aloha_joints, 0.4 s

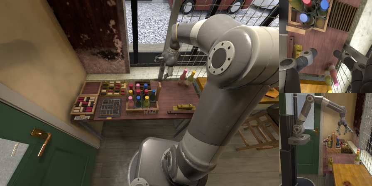R joints 0 16 9 96 -18 74 -37, 599 97 1161, 7 9 -99, 91 40 10, 42, tips 0 -34 176, 30 119 162, 0 31 178, -30 125 157. Torso joints 803. Base. Camera 12 170 1664, 59 11 -80, 18 -98 0
[-0.007, 0.286, 0.157, 1.680, -0.319, 1.289, -0.637, 0.27, 0.000, -0.034, 0.176, 0.030, 0.119, 0.162, 0.000, 0.031, 0.178, -0.030, 0.125, 0.157, 0.803, 0.000, 0.000, 0.000]

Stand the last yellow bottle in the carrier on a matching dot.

[0.069, 0.385, 0.057, 1.593, -0.267, 1.254, -0.450, 0.27, 0.000, -0.034, 0.176, 0.030, 0.124, 0.156, 0.000, 0.032, 0.177, -0.030, 0.124, 0.157, 0.803, 0.000, 0.000, 0.000]
